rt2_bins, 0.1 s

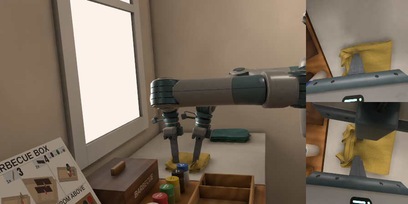R 531 213 803, 18 14 -97, 41 -91 -6, 0. L 612 247 801, -8 2 -100, 40 -91 -5, 0. Base. Camera -270 1264 1258, 69 -71 -13, -72 -69 -8

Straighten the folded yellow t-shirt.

0 128 128 128 128 128 128 248 128 128 128 128 129 128 248 128 128 128
